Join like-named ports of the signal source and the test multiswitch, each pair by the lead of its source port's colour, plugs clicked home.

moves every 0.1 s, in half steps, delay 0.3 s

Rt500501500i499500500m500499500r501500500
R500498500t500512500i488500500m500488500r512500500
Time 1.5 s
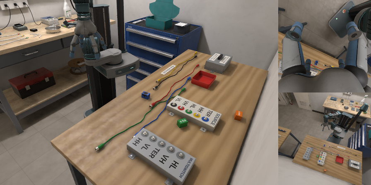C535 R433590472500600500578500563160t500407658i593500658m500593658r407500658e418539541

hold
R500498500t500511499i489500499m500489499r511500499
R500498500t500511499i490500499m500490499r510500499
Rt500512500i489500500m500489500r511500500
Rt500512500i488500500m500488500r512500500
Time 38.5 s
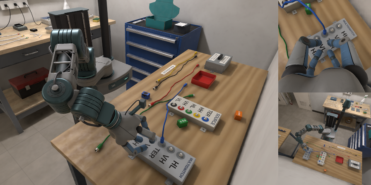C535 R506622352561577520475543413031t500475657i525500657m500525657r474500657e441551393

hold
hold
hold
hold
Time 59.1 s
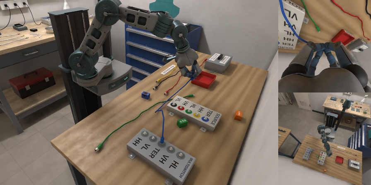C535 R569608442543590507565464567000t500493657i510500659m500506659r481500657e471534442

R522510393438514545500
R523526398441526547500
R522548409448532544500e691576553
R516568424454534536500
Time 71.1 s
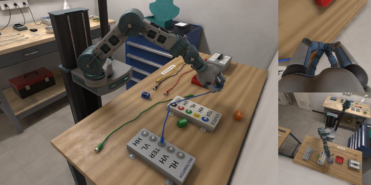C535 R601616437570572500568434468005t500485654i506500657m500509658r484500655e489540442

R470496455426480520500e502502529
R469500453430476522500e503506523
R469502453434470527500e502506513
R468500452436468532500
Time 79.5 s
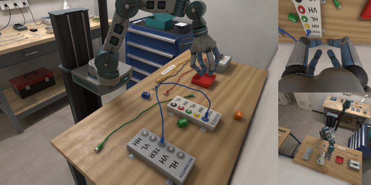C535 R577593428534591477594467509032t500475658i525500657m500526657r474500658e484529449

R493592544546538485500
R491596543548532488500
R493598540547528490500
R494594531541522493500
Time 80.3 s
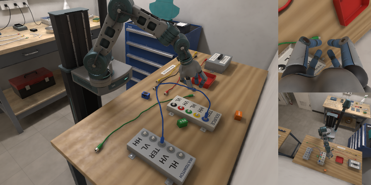C535 R575627446547588511578465448032t500475658i525500657m500526657r474500658e483533442

R502518501
R500508504
R497502510
R492500526
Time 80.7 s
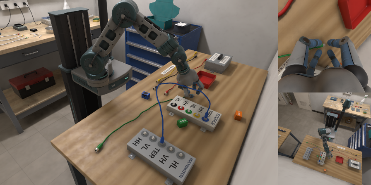C535 R575635447547587515577467446032t500475658i525500657m500526657r474500658e486536440

R490500542
R487500550
R488498549
R492498535
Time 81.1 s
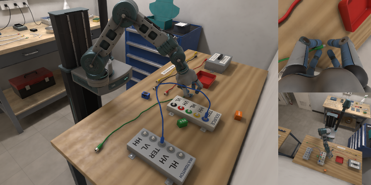C535 R573636451547587515577467446032t500475658i525500657m500526657r474500658e485535442

R495498518
R498488503
R501476498
R502460497
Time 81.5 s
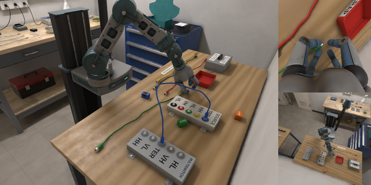C535 R571635459547587515577467446032t500475658i525500657m500526657r474500658e484534446

R502450497
R501452498
R500464500
R500480500
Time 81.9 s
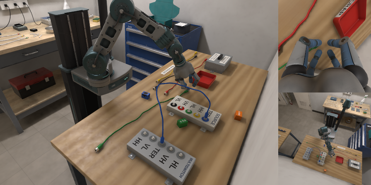C535 R571628458547587515577467446032t500475658i525500657m500526657r474500658e481532445

hold
hold
hold
R501494498
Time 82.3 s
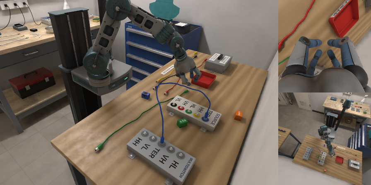C535 R571623458547587515577467446032t500475658i525500657m500526657r474500658e478530445

R499486497501498498500
R494480494502492497500
R486478488504484493500
R475484479510472487500
R466496471514464480500
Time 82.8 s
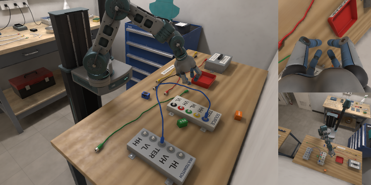C535 R571620458548586516578467447032t500475658i525500657m500526657r474500658e477530445

R461508467516464472500
R462516469519468467500
R467524477515478469500
R476530482511486476500
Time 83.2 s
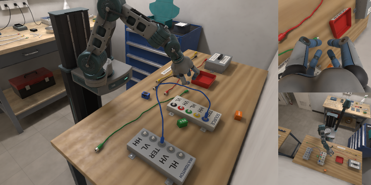C535 R565619453553577534583459463032t500475658i525500657m500526657r474500658e471531437

R488528493506492485500
R495520497
R498510499
hold
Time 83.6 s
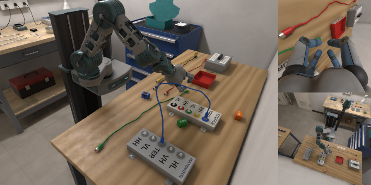C535 R560624450561564547579448469032t500475658i525500657m500526657r474500658e471536429

hold
hold
R518520513498498499500
R535540524497498498500
R541548530496498500500e546528508
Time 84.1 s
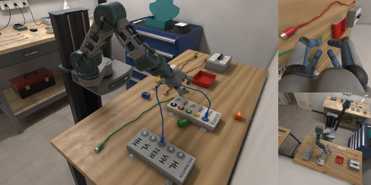C535 R560625450561564547579447469032t500475658i525500657m500526657r474500658e472536428

R534540526498498499500
R521528516
R513518510
R504508505
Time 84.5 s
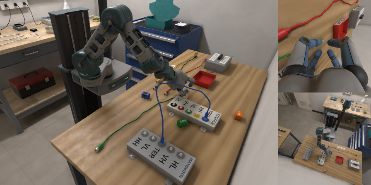C535 R567633454561564547579446471032t500475658i525500657m500526657r474500658e481541429

hold
hold
hold
R500504500t500505500i495500500m500495500r506500500
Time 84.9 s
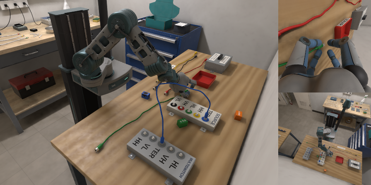C535 R569636456561564547579446471032t500475658i525500657m500526657r474500658e483543429

R500506500
R500506500t500505500i495500500m500495500r506500500
R500506500t500501500i495500500m500495500
R500506500i495500500m500495500r500500499
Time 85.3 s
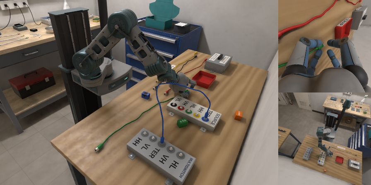C535 R569637456561564547579446471025t500478658i522500657m500523657r478500658e484543429

R500508500i495500500m500495500
Ri495500500m500495500
R500508500499500502500i495500500m500495500
Ri495500500m500495500
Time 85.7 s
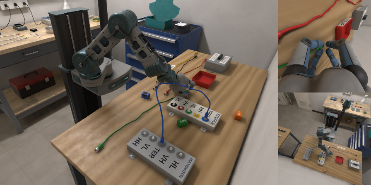C535 R569637456561564547579446471018t500480657i517500657m500517657r480500657e484544429

Ri495500500m500495500r499500501
Ri495500500m500495500
Ri494500500m500494500
Rt500506497i488500494m500488494r509500496
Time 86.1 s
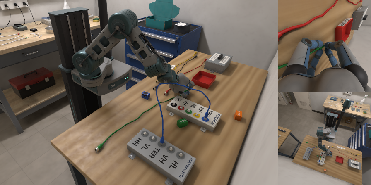C535 R569637456561564547579446471013t500480657i512500658m500512658r479500657e484544429

Rt500521488i467500475m500467475r531500481
R500508500t500533476i453500452m500453452r546500461
Rt500535473i451500445m500451445r549500454
Ri452500446m500452446
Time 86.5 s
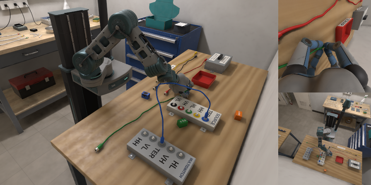C535 R569637456561564547579446471008t500482656i509500658m500509658r482500656e484544429

R498502499t500532477i453500447m500452447r545500457
R498496499499500502500
R499474497490502501500
R497440494477506501500t500530479i454500451m500454451r543500461
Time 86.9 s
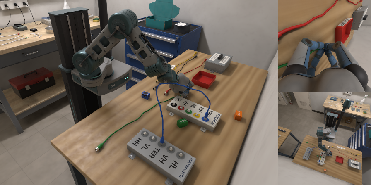C535 R569637456561564547579446471004t500485654i507500657m500508657r485500654e484543429

R495412488457508499500t500526483i459500460m500458460r538500469
R492400477439506498500t500527481i457500457m500457457r540500466
R492398470430502494500t500530478i454500450m500454450r543500460
R490404465428496493500t500532476i453500447m500452447r545500457
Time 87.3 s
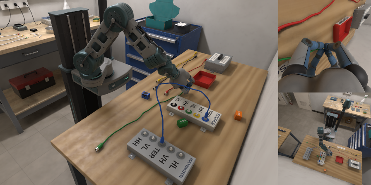C535 R568627454562571534578442478004t500485654i507500657m500508657r485500654e475534436

R489426462433486492500
R489456459439478493500
R489482459441472494500
R490494460444468498500
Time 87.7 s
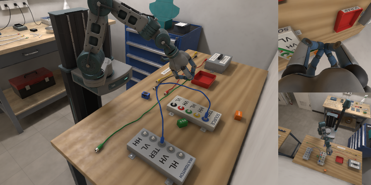C535 R566608446566575500575435512004t500485654i507500657m500508657r485500654e459526445

R491500458446464502500
R492500457450460506500
R491500456456460516500
R493498459462460531500
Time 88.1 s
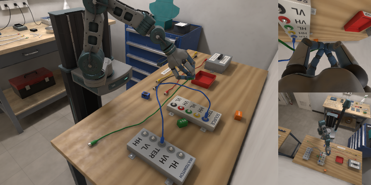C535 R564606438569571486566446553004t500485654i507500657m500508657r485500654e456525446

R498498460470470545500
R501498457477484553500
R503498458479500557500
R507500460479514557500
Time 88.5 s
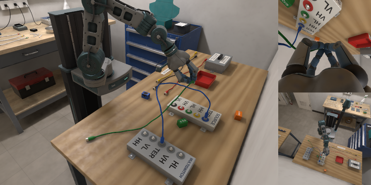C535 R563605428558579483554477581004t500485654i507500657m500508657r485500654e459525444

R515508469475530552500
R528524484468544548500
R532546500461556540500
R526568510456566528500
